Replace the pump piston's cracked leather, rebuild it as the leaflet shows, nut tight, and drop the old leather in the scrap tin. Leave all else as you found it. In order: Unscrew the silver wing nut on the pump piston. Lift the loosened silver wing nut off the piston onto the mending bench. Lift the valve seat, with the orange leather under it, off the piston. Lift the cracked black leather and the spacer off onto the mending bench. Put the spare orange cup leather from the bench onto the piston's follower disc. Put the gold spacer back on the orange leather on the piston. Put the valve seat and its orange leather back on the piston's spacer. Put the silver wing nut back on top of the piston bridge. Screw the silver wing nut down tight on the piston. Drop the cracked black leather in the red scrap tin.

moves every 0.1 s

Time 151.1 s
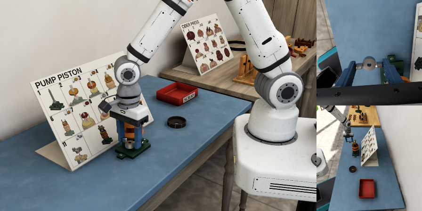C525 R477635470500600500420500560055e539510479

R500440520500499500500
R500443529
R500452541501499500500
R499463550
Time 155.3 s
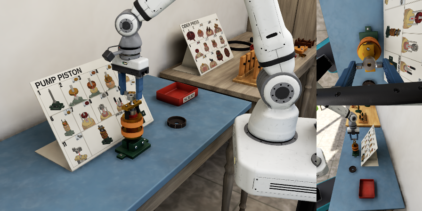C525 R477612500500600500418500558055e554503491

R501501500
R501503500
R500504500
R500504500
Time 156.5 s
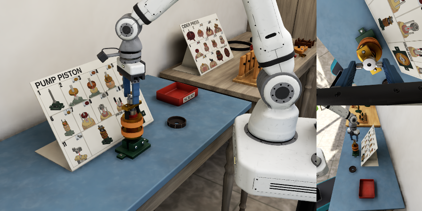C525 R477615500500600500460500592055e553503491

R500502500500528500500
hold
hold
hold
R500502500500500500517
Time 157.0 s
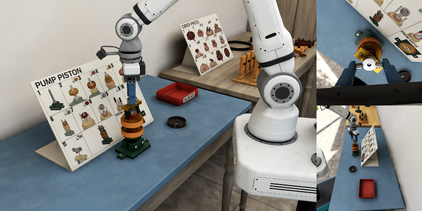C525 R477615500500600500483500599055e553503491

hold
hold
hold
hold
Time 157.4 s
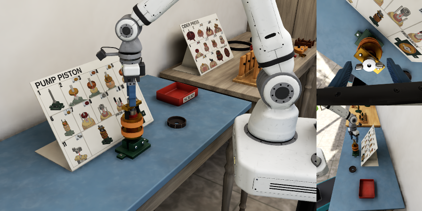C525 R477616499500600500483500599072e552503491

hold
R508498502500496500500
R523495506500490500500
R531494505500485501500
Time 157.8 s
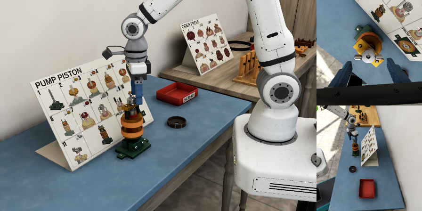C525 R483615501500600500474500596072e556502491

R528495498500483500500
R518498485500483500500
R508499470500483500500
R499500466500483500500
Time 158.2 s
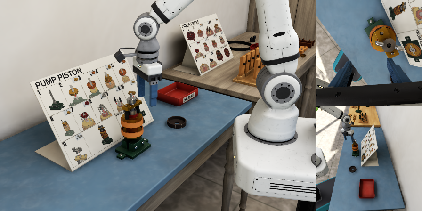C525 R490614492499600500449500586072e565499489

R490500472500483499500
R484501484500484499500
R481500493500484500500
R481500501500483501500
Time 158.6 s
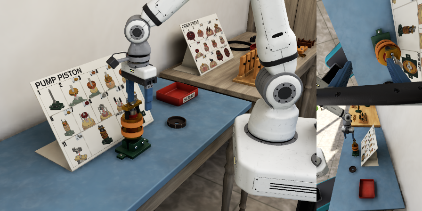C525 R483614486500600500430500571072e560501487

R484500511500483500500
R491500521500483500500
R498500528499483500500
R509500530500483500500
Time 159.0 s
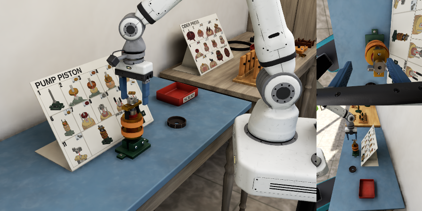C525 R480614494500600500415500553072e556502489

R517500527500484501500
R522500519500484501500
R524500509501483500500
R521500498501483499500
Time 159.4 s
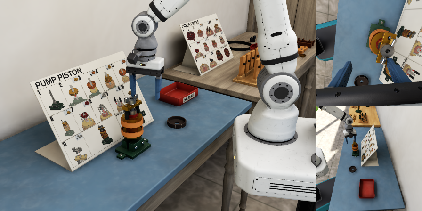C525 R489614502499600500404499527072e563500491

R516500488501484499500
R508500483500484500500
R498500480500483500500
R489500484500483500500
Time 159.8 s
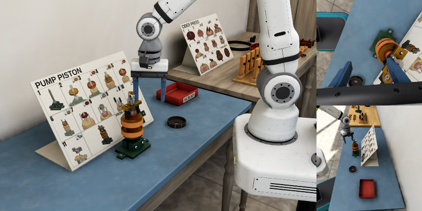C525 R491614495500600500400500502072e566499489

R482500492500483500500
R479500504500483499500
R478500514500483500500
R482500523499483500500
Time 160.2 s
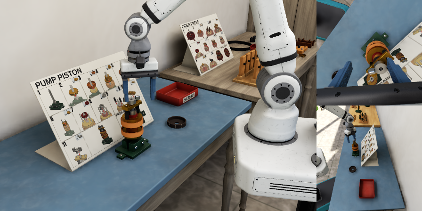C525 R483614498500600500403500477072e559501490

R489500530500483500500
R498500531500483501500
R507500526500484501500
R514500517501484500500
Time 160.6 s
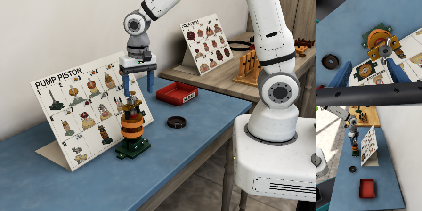C525 R483614510500600499412499453072e557502494

R519500508501483500500
R519500498500483500500
R516500488500483500500
R508500482501483499500
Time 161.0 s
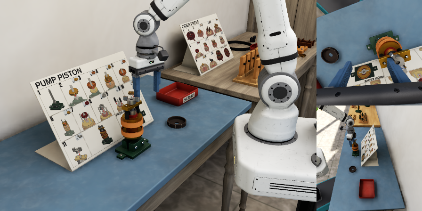C525 R490614508499600500427499432072e563500493

R498500480501483499500
R487500484500483500500
R478500491499483500500
R472500500499484500500
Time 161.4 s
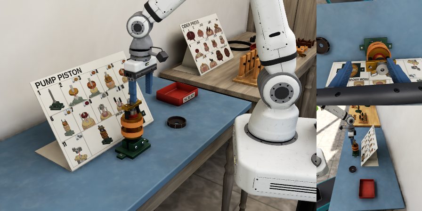C525 R483614502500600500446500416072e559501491

R470501509500484500500
R474500517500483501500
R482500523500483501500
R493500524500484500500
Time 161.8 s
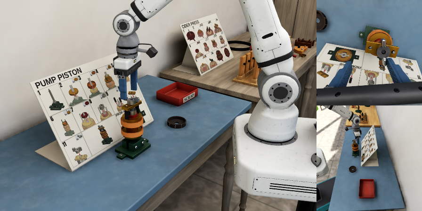C525 R474615510500600500469500405072e551504494

R503500521500484500500
R512500514501484501500
R519500506501483501500
R520500496500483500500
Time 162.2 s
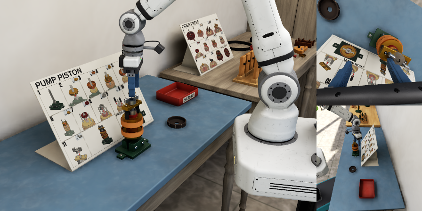C525 R479615515499600500494500400072e553503496

R515500488500483499500
R506500482500483499500
R496500478500483500500
R486500479500483500500
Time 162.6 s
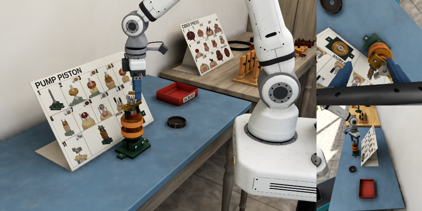C525 R480615507500600500520500402072e556502494

R476500482500483500500
R470500490500483500500
R469500499499484500500
R474500507499484501500
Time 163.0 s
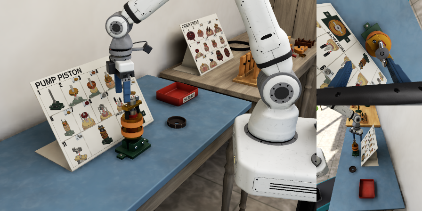C525 R468615504501600500544500410072e547506493

R483500514500484501500
R493500518500484501500
R504500519500483500500
R513500515500483500500
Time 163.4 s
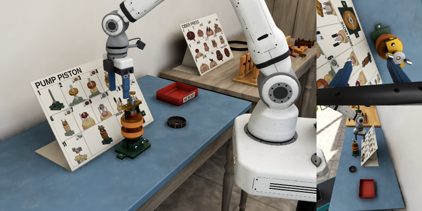C525 R467615511501600500565499424072e544507496

R519500507500483501500
R519500496500483501500
R515499486501483500500
R510500481501487499500
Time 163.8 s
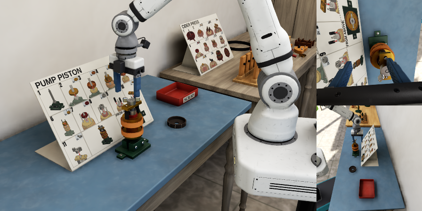C525 R473615509499600500582501443071e550505495

R505500481
R504501485
R507501488
R509502490
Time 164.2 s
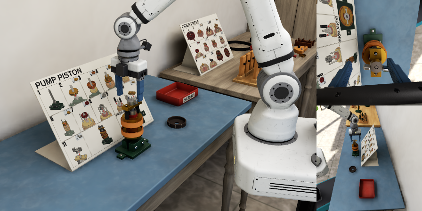C525 R476616503500600501583500445072e552504492

R508503490499500500500
R503502491
R499502493
R498501496
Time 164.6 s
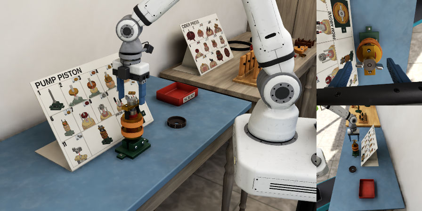C525 R477617500500600500584500445072e552503491

hold
R500500499
hold
R500500500
R500500501500500500472
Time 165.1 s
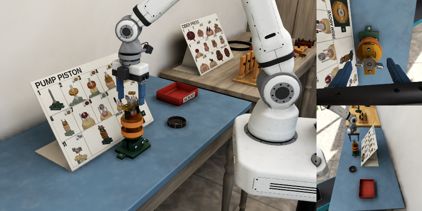C525 R477617499500600500583500445072e552504491

hold
hold
hold
hold
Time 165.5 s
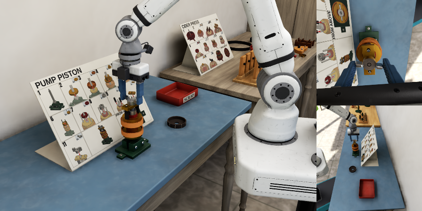C525 R477617499500600500583500445055e552504491

R500499500
R500499500500511500500
R500499500500530500500
R500499500500543500500
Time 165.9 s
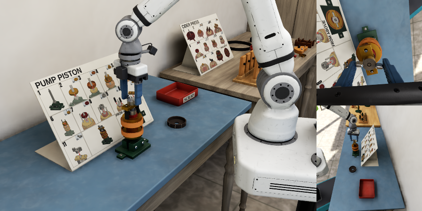C525 R477617499500600500571500429055e552504491

R500499500500544500500
R500499500500541500500
R500499500500538500500
R500499500500534500500
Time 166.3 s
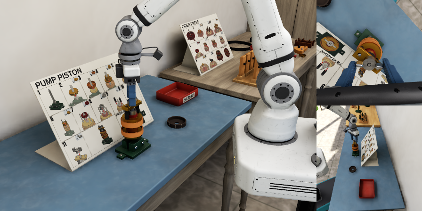C525 R477617499500600500511500401055e552504491

R500499500500529500500
R500499500500524500500
R500499500500519500500
R500499500500513500500
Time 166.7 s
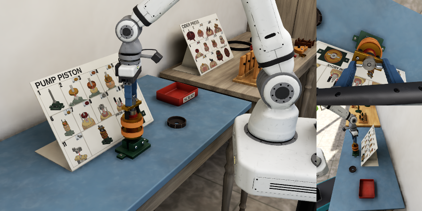C525 R477617500500600500481500402055e552504491

R500499500500507500500
hold
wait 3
R500498500
hold
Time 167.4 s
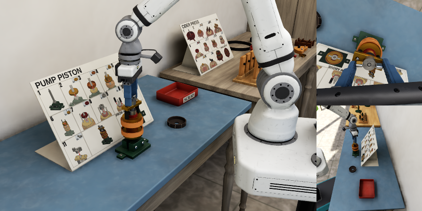C525 R477617500500600500479500402055e552504491

hold
R500498500500513500500
R500498500500524500500
R500498500500526500500
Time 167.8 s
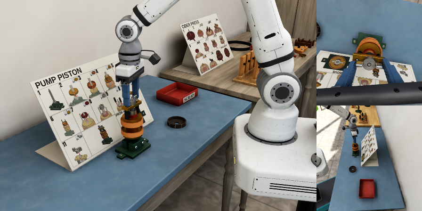C525 R477617500500600500460500408055e552504491

R500498499500523500500
R500498499500519500500
R500499499500513500500
R500499499500509500500
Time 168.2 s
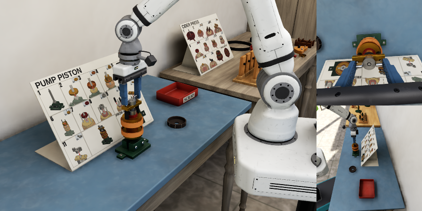C525 R477617500500600500442500419055e552504491

hold
hold
R500499499500503500517
hold
hold
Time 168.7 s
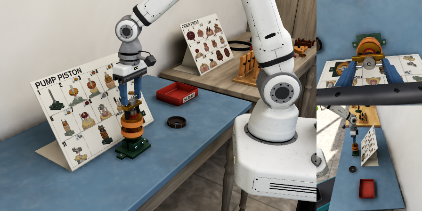C525 R477617500500600500441500419056e552504491

hold
R501500500
hold
hold
hold
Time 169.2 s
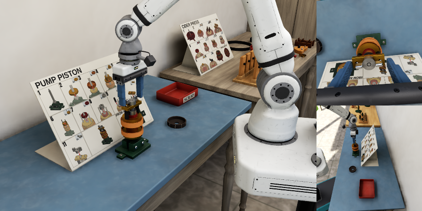C525 R477616499500600500439500421072e552503491

hold
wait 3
R501486502500500500518
R501473505
R503471514
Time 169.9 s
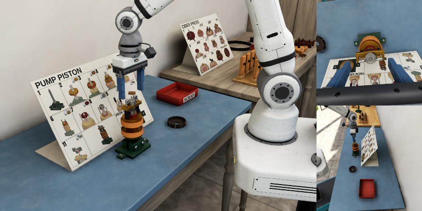C525 R477609501500600500439500421082e555502491

R505480524
R507499537
R509518545
R515534547
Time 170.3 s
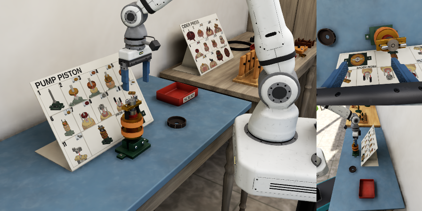C525 R481611518500600500439500421090e557502495

R521541545
R529543540
R535545535
R540545530
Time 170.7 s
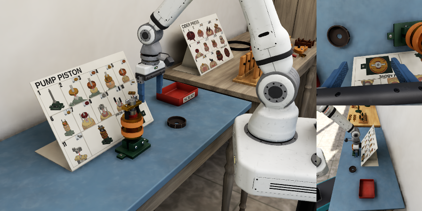C525 R494630534500600500439500421090e553505504

R543544527
R544541523
R542538519
R535530513
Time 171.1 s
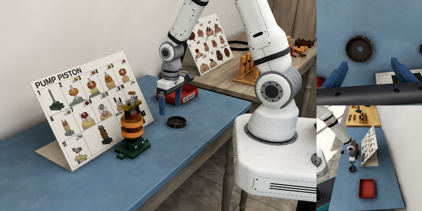C525 R512647543500600500439500421090e551508514

R525520509
R513510504
hold
hold
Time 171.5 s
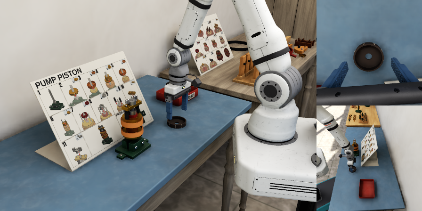C525 R517651545500600500439500421090e550510518

hold
R500510501
R501520502
R500523502
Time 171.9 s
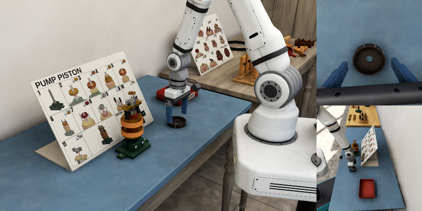C525 R517657545500600500439500421090e547512521

R500519500
R501510499
R501503500
hold
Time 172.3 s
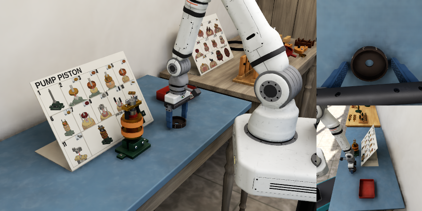C525 R517661545500600500439500421090e543515524

R500500500500500500473
hold
hold
hold
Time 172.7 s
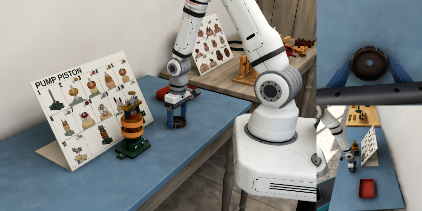C525 R517661545500600500439500421075e543515524

hold
hold
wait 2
R500491500
R500482500
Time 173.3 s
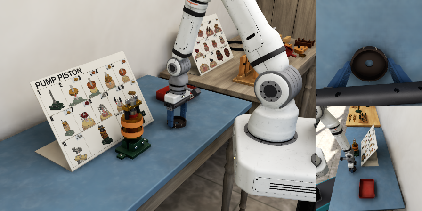C525 R517660545500600500439500421074e544514523

R501477500
R500477500
R500485500
hold
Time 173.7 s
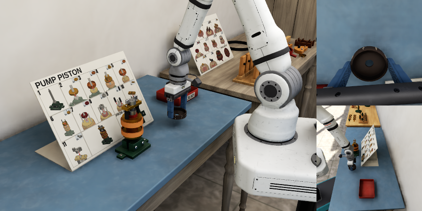C525 R517651545500600500439500421074e550509518

R500500500
hold
R500498502
R501494510
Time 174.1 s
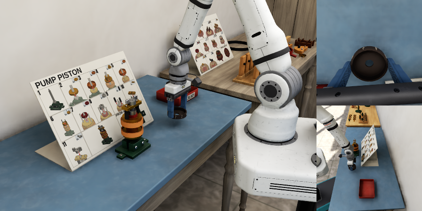C525 R517651545500600500439500421074e551509518

R502489522
R503488539
R504490553
R505493561
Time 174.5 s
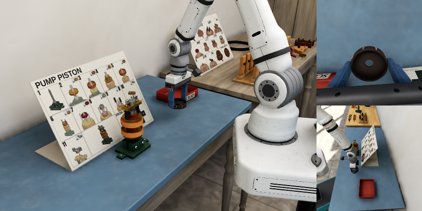C525 R518646561500600500439500421074e554510524

R506495564
R506496565
R505497564
R505498562
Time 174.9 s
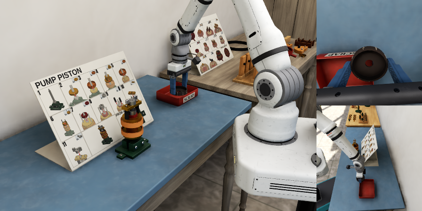C525 R521644589500600499439499421074e555516537

R505499557
R504499545
R502499531
R501500516
